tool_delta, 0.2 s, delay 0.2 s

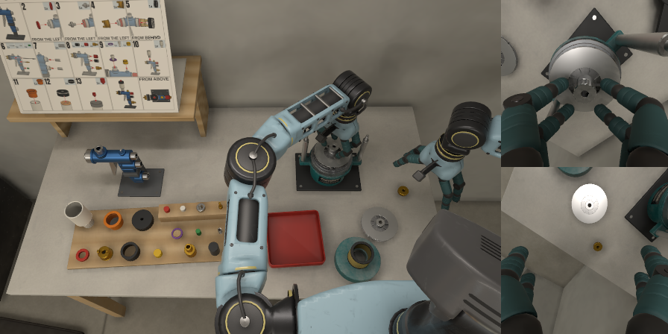R 378 817 415, 0 100 0, -60 0 80, 112, tips 19 -72 128, 19 72 127, -19 72 128, -19 -72 128. L 195 885 563, 0 100 0, -67 0 75, 36, tips 18 26 131, 19 -26 131, -19 -21 130, -19 21 130. Base. Camera 1032, -4 87 49, 100 4 0

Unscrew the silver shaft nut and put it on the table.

R500500500500500500499t500500500i500500500m500500500r500500500 L504493500500500634498t500500500i500501500m500496501r500504501 B500500500
